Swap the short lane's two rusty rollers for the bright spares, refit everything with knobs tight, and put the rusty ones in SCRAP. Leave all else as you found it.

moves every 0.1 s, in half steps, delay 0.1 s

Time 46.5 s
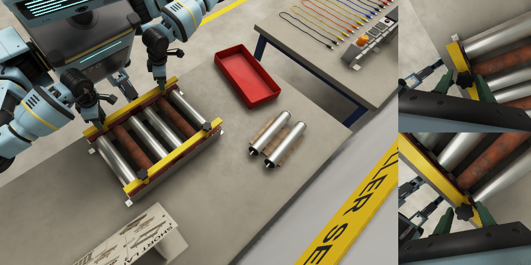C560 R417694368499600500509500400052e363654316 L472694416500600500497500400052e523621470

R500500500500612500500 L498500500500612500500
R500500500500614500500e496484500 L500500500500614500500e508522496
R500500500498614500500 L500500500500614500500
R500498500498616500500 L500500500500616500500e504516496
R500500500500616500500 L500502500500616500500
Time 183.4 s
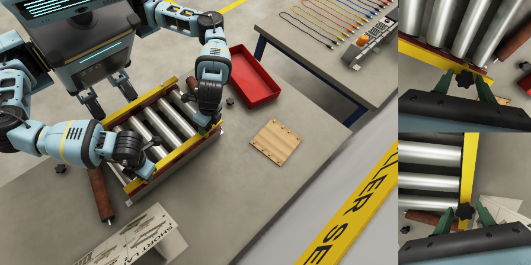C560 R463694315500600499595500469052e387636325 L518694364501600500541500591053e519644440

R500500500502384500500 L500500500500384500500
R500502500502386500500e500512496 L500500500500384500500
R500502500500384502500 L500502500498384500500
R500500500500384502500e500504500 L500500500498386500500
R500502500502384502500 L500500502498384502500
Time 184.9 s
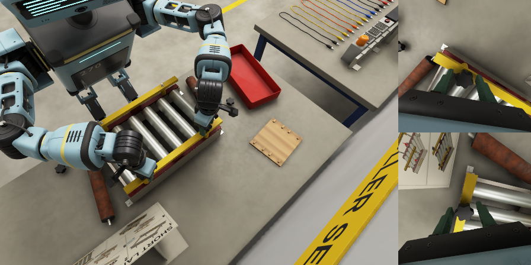C560 R463694315499600500402499518052e387643324 L518694364501600500471500404053e518637440

R500500500500384500500 L500500500500384500500e494486496
R500500500500386500500 L500498500498384500500
R500500500500384500500e498500498 L500500500498384500500
R500500500502392500471 L500500500498392500471
R500500500500434500500 L500500500500434500500
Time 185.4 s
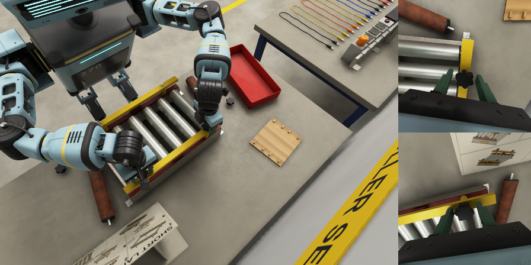C560 R463694315500600500437500422050e387644324 L518694364501600500571499429050e517635440

R500500500500476500500
L500500500500496500500
R498500500500508500500 L500500500500508500500
R498500500500550500500 L500500500500548500500e502500502
R498500500500592500500 L500500500502590500500
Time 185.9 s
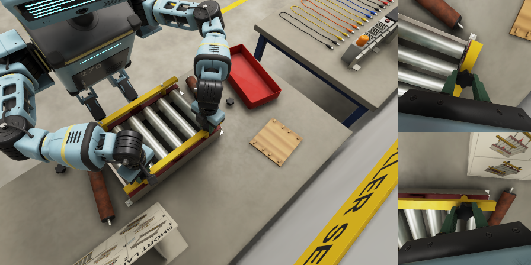C560 R463694315500600500434500425033e387644324 L518694364501600500567499426034e517634440

R498500500500610500500 L500502500502608500500
R498500500500614500500e500492500 L500502500502612500500
R498500500500616500500 L500502500502612500500
R498500500498616500500 L500502500502612500500
R498500498498616500500e498492500 L500502500504614498500e498504494
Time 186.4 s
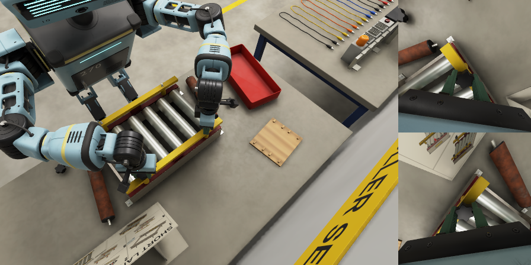C560 R463694315499600500402499521033e387643324 L518694364500600499470499405034e519638441

R498500498498614498500 L500502500502614498500
R498500498498614500500 L500502500502612498500
R498500498498614500500e498492502 L500502500502612498500
R498500498496616500500 L500502500502614496500
R498500498496616500500e496486502 L500502500502614496500
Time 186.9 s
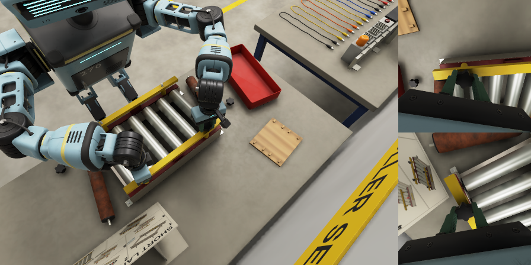C560 R464694315500600501461499592033e387642324 L518694364499600499405499470034e519640441

R498500498496616500500 L500502498502614496500
R498500498496614500500 L500502498502612496500
R498500498496614500500e498488502 L500502498500614496500
R498500500496614502500 L500502498500614496500
R498500500496612502500 L500502498500612496500
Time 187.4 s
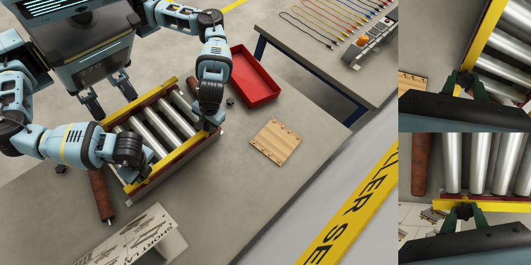C560 R464694315501600501571499570033e387639325 L518694364499600500436499577034e519642440

R498500500496612502500e500488504 L500502498500612498500
R498500500498614502500 L498502498500612498500
R498500500498614502500e502488504 L498502500500612498500e502498500
R498500500498614502500 L498502500500614498500
R498500500498614502500e504486506 L498502500500614498500
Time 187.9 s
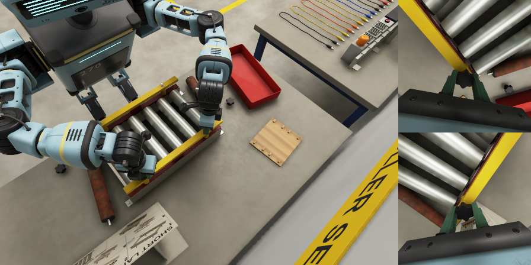C560 R463694315501600500596499471033e387637325 L518694364500600500535500594034e519643440

R498500500498614502500 L498502500500614498500
R498500500498606502500 L498502500500606498500
R498500498498566502500e502490504 L498502500500566498500
R498500498500524502500
hold
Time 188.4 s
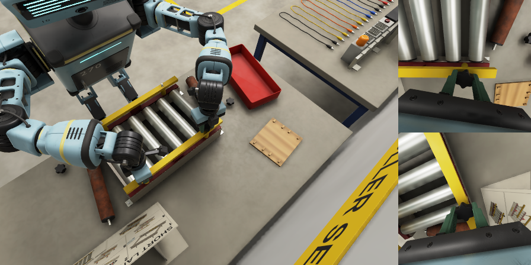C560 R463694315500600500552500415033e387634326 L518694364500600500588500547034e519644440

hold
R498500500498500502519 L500502500500500498519
hold
hold
L500500500
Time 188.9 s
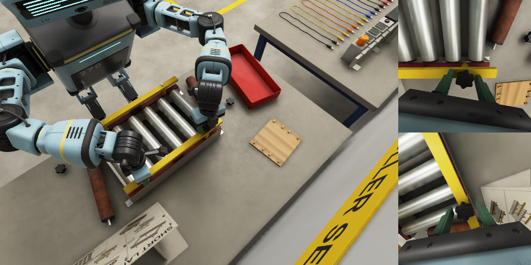C560 R463694315500600499552500414052e387634326 L518694364501600500588499547053e519644440

R500500500500490500500 L500500500498492500500
R500500500502450500500 L500500500498452500500
R500500500502408502500e500510498 L500500500500408500500
R500502498500390502500 L500498500500388500500
R502500500500386500500e500508498 L500498500498386500500
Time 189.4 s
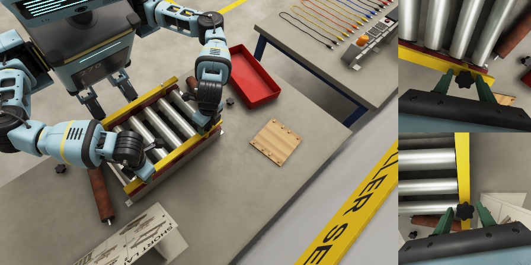C560 R463694315500600500590500457052e387636325 L518694364501600500548499588053e519644440

R500500502502384500500 L500500500498386500500e500490502
R500498500500384500500 L500500500498384500500
R500500500500386500500 L500498500498384500500
R498502500500386502500e502508498 L500502500500386502500
R500500500500384502500 L502500500498384500500
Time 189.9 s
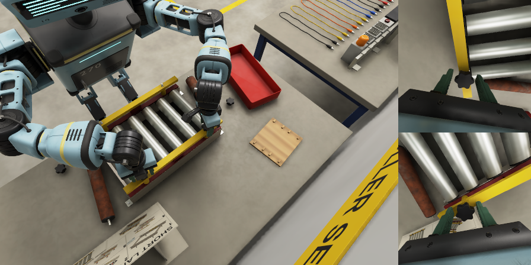C560 R463694315500600500580500560052e387639325 L518694364500600500445500584053e519642440

R500500500500384502500 L500500500498384500500
R500502500502386502500e502506500 L500500500498386500500e498488502
R500500498502384502500 L500500500500384500500
R500500500500384500500 L500498500500384500500
R500502500500386500500e498508498 L500500500498386500500
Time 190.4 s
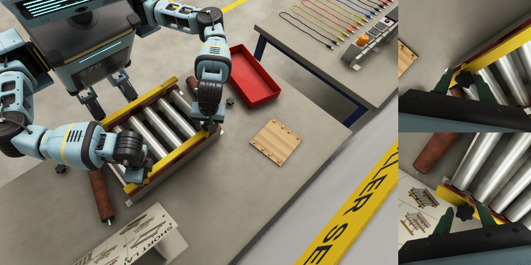C560 R463694315500600500483500599052e387641324 L518694364501600500401501489053e519640440

R500500500500386502500 L500500500498386500500
R502498500500384502500e502504498 L500500500498384500500
R500500500502384500500 L500500500498384500500
R500500500502384500500e498502498 L500500500498386500500e496484498
R500500500500384500500 L500500500500384500500
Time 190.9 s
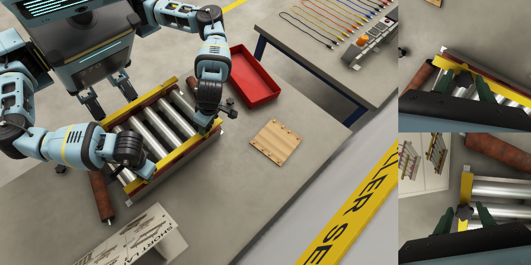C560 R463694315500600500405500531052e387643324 L518694364501600500463500407053e518638440

R500500502500384500500 L500498500498384500500
R500500500500384502500e500504500 L500500500498384500500
R500500500500386502500 L500502500500384502500
R500498500500386500500 L500500498498386502500
R500502500502392500471e498500498 L500500500498392500471
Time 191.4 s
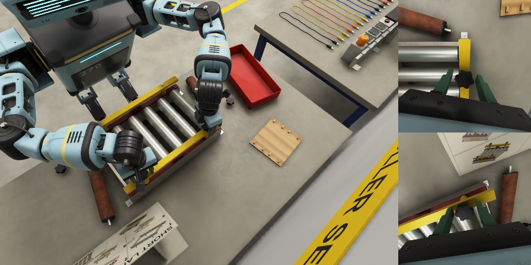C560 R463694315500600500421499439052e387644324 L518694364500600500557500418053e517635440

R500502500500432500500 L500500502500432500500e496488498
R500498500500476500500 L500500502500476500500
hold
R500496498500508500500 L500498498500508500500
R500496498500548500500 L500498498500550500500
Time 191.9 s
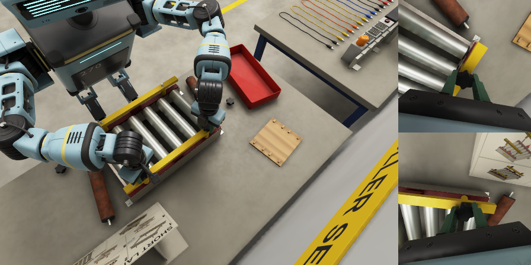C560 R463695315500600500451500413033e387644324 L518695364500600500584500446034e517634440

R500496498498592500500 L500498500500592500500
R500496498498612500500 L500498500500612500500
R500498498498616500500 L500498500502616500500
R500498498498618500500e500490500 L500498500502616500500
R498498498498618500500 L500498500502616498500
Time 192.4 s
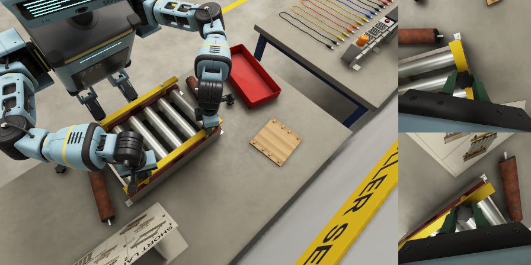C560 R463695315500600500402500482033e387644324 L518695364500600500511500401034e518636440

R498498498498616500500 L500498500502616498500
R498498498498616500500e498494498 L500498500502616498500
R498498498498616500500 L500498500502616498500
R498498498498616500500 L500498500502616498500
R498498498496616500500e500486502 L500498500502614496500e498504496
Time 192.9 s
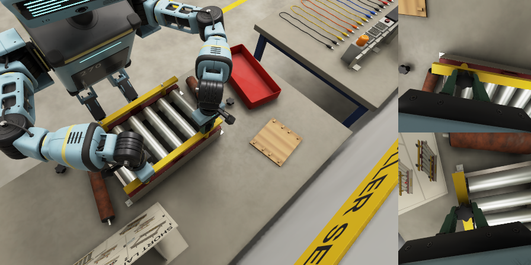C560 R464695315500600501447499585033e387643324 L518695364499600499411499454034e519640440

R496498498496616500500 L500498500502614496500
R496498498498616500500 L500498500502616496500
R496498498498616502500e500484504 L500498500502616496500
R496498500498616502500 L500498500500616496500
R496498500498616502500 L500498500500616496500e500500500
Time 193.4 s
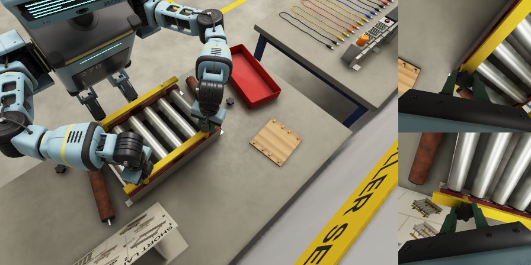C560 R464695315501600501551499586033e387640324 L518695364499600500418499557034e519642440

R496498500498618502500 L500498500500616496500
R496498500498616502500 L500498500500614496500
R496498500498616502500e502488504 L500498500500614496500
R496498500498616502500 L500498500500616498500
R498498500498616502500 L500498500500616498500
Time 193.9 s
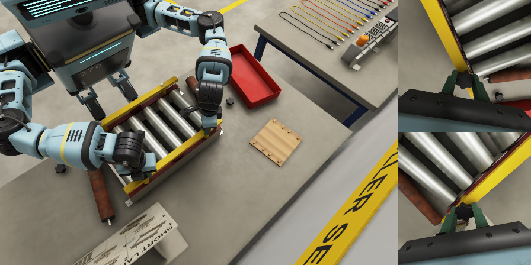C560 R463695315501600500600499494033e387638325 L518695364499600501513500599034e519644440

R498498500498614502500e504486506 L500498500500616498500e498496502
R498498500498614502500 L500498498500616498500
R498498500498608502500 L500498498500608498500
R498498500498568500500 L500498498498566498500
L500498498498524498500
